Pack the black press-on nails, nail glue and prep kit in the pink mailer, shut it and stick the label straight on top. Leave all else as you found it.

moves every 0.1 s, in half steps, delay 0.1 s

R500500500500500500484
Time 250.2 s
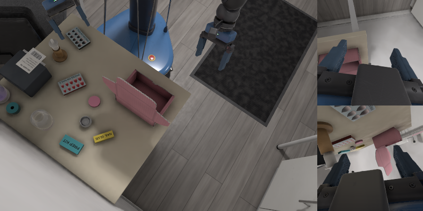C571 R449702384551553433585482550094e454663495 L571695359492587452569470434094e543663457

R497504507503498505500
R493510514506492513500
R488516522509488521500
R485520529512484526500
R485524531513482527500
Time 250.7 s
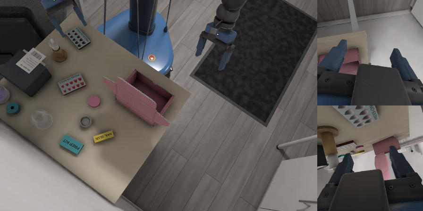C571 R447705388549562439583489555078e454663495 L571695359492587452569470434094e543663457

R483524532513480527500
R485520529512482523500
R490514521509488518500
R493508512506492513500
hold
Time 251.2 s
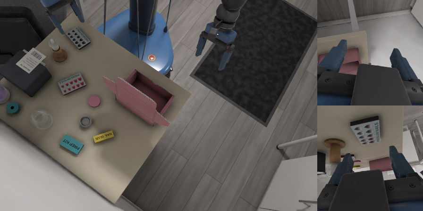C571 R443710395542578453575500566078e453663494 L571695359492587452569470434094e543663457

R498500501
hold
hold
R503510498
R509526492
R511538488
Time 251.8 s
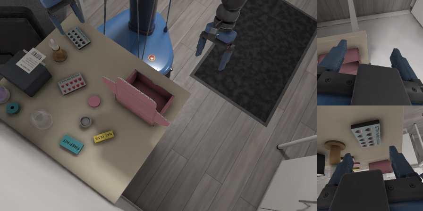C571 R443712395541579454574500567078e453663494 L571695359492587452569470434094e543663457

R513542487
R513540487
R510536489
R506524494
R503510498
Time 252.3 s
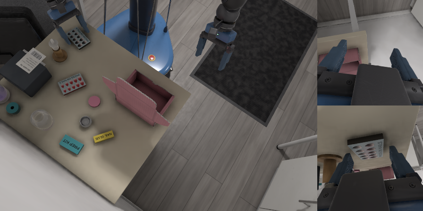C571 R447723392541579454574500567078e451663492 L571695359492587452569470434094e543663457

hold
R500498500
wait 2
R500500500502498499475
hold
R500500500500500500500
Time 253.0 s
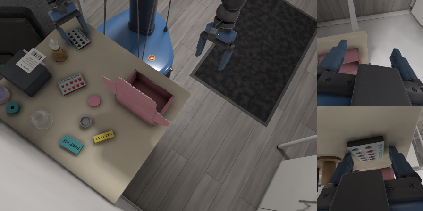C571 R447723391542579455574500568078e451664491 L571695359492587452569470434094e543663457

hold
hold
hold
R500492500500500500497
R500466500
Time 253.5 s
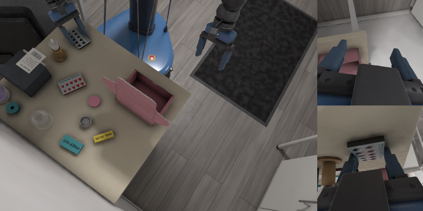C571 R447723391542579455574500568055e451664491 L571695359492587452569470434094e543663457

R504438495500496500500
R516418485500488500500
R528412477500482500500
R526426478500484500500
R520448483500488500500
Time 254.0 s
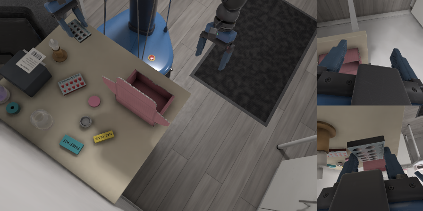C571 R451704388545579459567500574055e449664489 L571695359492587452569470434094e543663457

R511474491
R503492498499496498500
hold
hold
B500501500
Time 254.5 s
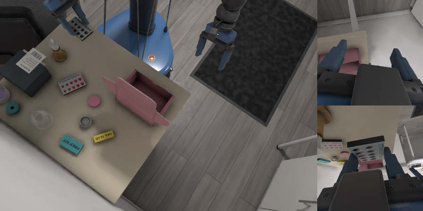C571 R453699386548579461563500577055e448664485 L571695359492587452569470434094e543663457

B503507500
B507518499
B512531498
B515541498
B519549498
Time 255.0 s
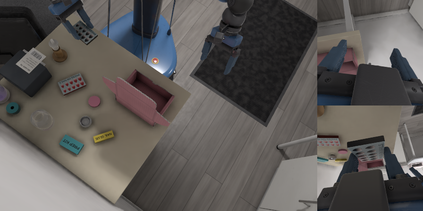C571 R459699381548578460564500577055e454664480 L578695353493587452568469434094e549663452

B521555498
B522557498
B521556498
B520553497
B519549497
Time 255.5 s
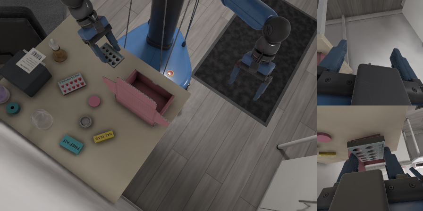C571 R485700359547579460564500577055e479664460 L603696330492587452568470433094e573663431

B516541498
B512532499
B508521499
B503509500
hold
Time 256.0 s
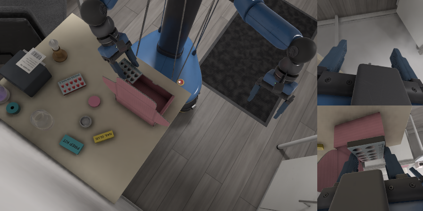C571 R500700346547579460565500576055e496664446 L618696316491588453567470432094e590663416

hold
hold
hold
hold
hold
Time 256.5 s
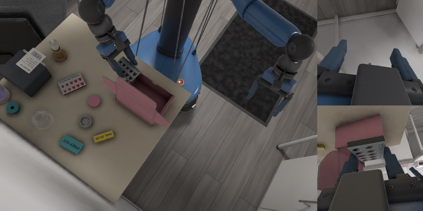C571 R499699348547578460565500576055e496664446 L617695318492587452567469433094e590663417

hold
hold
hold
R518502484500498500500
R537506462500494500500
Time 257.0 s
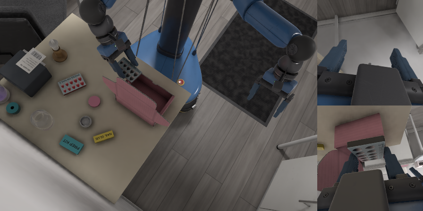C571 R500700347547579460565500576055e496664446 L617695318492587452567470433094e591663416

R552510447500492500500
R558510439500492500500
R560510438500490500500
R557508441500490500500
R548506452
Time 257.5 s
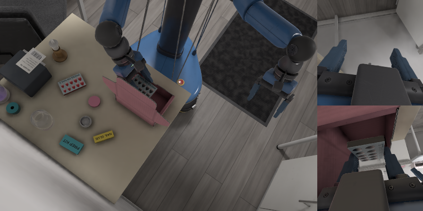C571 R515703331550579464558500581055e493664433 L617695318492587452567470433094e591663416

R535504466500496500500
R518502484
hold
hold
hold
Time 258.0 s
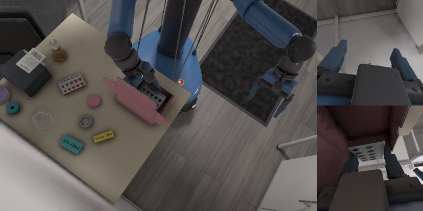C571 R521704325551579466556500583055e494663425 L617695318491587452567470433094e591663417

R500520500
R499542498
R500554500
R500556500
R500550500
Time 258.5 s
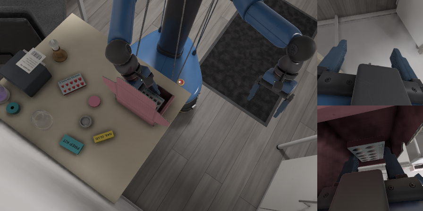C571 R521713325551579466556500583055e494663425 L617695318491587452567470433094e591663417

R500540500497500499500
R500530500
R500522500
R500510500
R500502500
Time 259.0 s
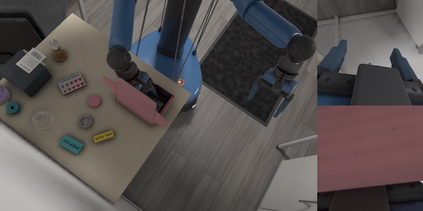C571 R521722325551578465556500583055e494663424 L617695318492587452567470433094e591663417

hold
hold
R500500500501498502515
hold
R500500500500500500500
hold
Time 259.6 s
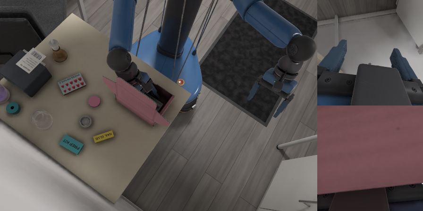C571 R521723325551579466555500583068e494663424 L617695318492587452567470433094e591663417

hold
hold
R496484505 L493494493499504498500
R488456510499498503500 L480484477498512497500
R479432519495492508500 L473480470494522494500
R470418527491486515500 L472482475493530493500
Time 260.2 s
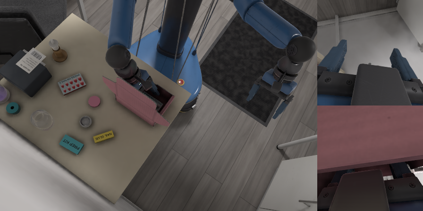C571 R520718326551579466555501584070e494663426 L615694315491587452564468430094e592664415

R467418533488482522500 L472484487492534491500
R465424534487478525500 L473484491489534490500
R464434533490476525500 L475488495489534490500
R463444531490476525500 L475490495489534490500
R462450529490476525500 L475490495489534490500
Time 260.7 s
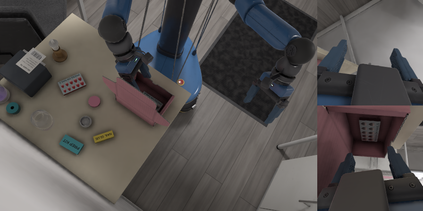C571 R511697335541584465537519591070e494664433 L608690311483584449537457417094e593664413

R459452529493476526500 L475490495489534490500
R452454526493474526500 L475490495489534490500
R446458523493474526500 L473490496489534490500
R433462515491476527500 L473490496490534492500
R419468500491476527500 L472488494487534491500
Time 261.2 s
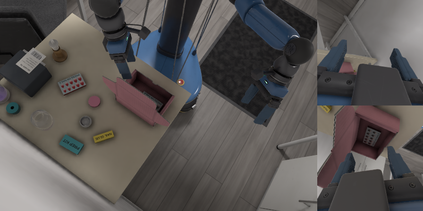C571 R498684342527590466509533594070e493664434 L601687310473581447504446416094e593664413

R410478479490476525500 L471488495487534491500
R407490455489478526500 L471490495487534491500
R414500437487478528500 L470490493487534491500
R428506425489476526500 L468490495487534491500
R440512422490476525500 L471488495487534491500
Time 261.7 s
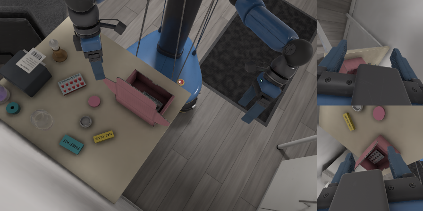C571 R474679334513591460478542588070e489663425 L592684308463577448472438427094e594664411

R449514421491476527500 L472488497486534490500
R457518423491476527500 L472488497486532490500
R463522424491476527500 L470488498487532491500
R467526426494476528500 L470490498489534490500
R472530430494478528500 L472490497488534489500
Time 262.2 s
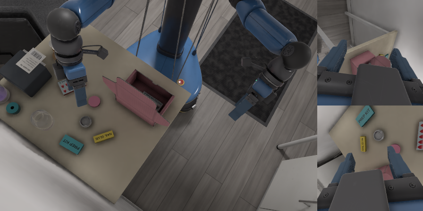C571 R460684313500589455448539576070e484659411 L584681307454575452446434449094e595664408

R479536435494478528500 L472488497486534490500
R485544440495478529500 L473490498487534491500
R488550448496478531500 L475490497487532491500
R493556457496478531500 L475490497487532491500
R499560462496480531500 L476492499487534491500
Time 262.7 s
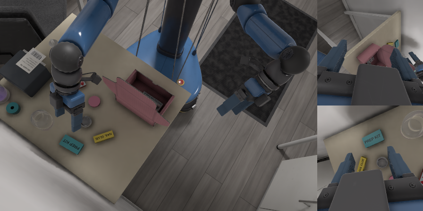C571 R454695296486586450424524561070e483655401 L576678306447574459427435478094e596664403

R503564467496482531500 L477490498487534491500
R503554475498484527500 L479492497488530493500
R501538483500488522500 L482494498490524495500
R502522492500492514500 L488494500493514497500
R502510499 L496496500
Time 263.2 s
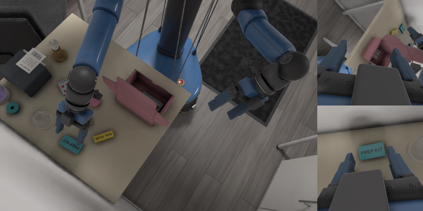C571 R453709288473580446412502547070e485653397 L570676305441574467420440508094e597664398

L500498500500502500500
R500498500500500500500
hold
R500500500 L500500500
hold
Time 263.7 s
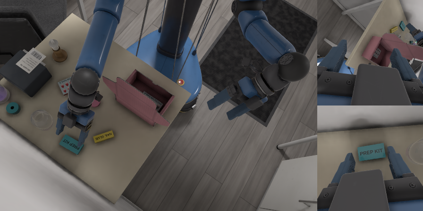C571 R453710287472579446411500546070e485653397 L570676305441574468420441511094e597664397

hold
R500502500
R497516495
R494532487
R492542484500502500500
R492542484
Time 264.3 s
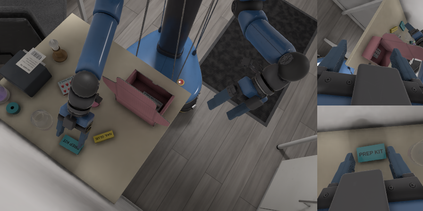C571 R452714286472579446411500546070e485651395 L570676305441574468420441510094e597664397

R493538485
R495532489
R498522497
hold
hold
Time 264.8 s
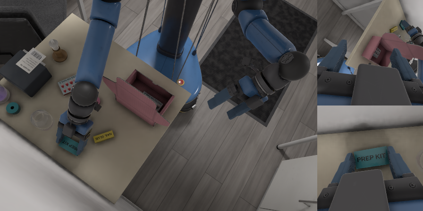C571 R451721282471578445412500547070e483645387 L570676306441574468420441511094e597664397

hold
R498502504503500498524
R498486504
R498482501
hold
